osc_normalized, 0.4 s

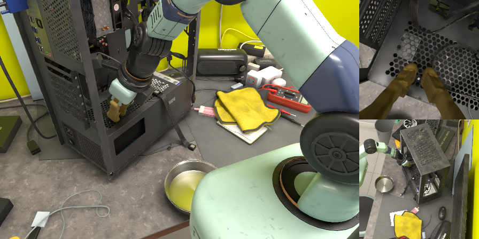R 434 198 167, 35 30 -89, 65 -76 0, 8. Camera -61 265 564, 69 -32 -65, -39 -92 3

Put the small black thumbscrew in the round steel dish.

[-0.310, -0.189, 0.136, -0.119, 0.200, -0.091, 0.99]
